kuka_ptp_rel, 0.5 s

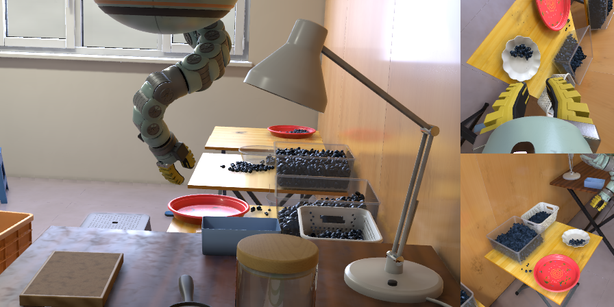R joints -117 -8 -32 23 -83 -35 62, 184 -23 248, 54 -39 -75, 60 -44 67, 30. Torso joints 701. Camera -1463 -225 646, 98 5 -21, 6 -100 4

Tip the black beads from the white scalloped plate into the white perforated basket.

PTP_REL {A1 0.20, A2 -0.01, A3 0.09, A4 -0.05, A5 0.11, A6 0.03, A7 0.03}
GRIP(28.5)
SET_torso({t1 -42.6})
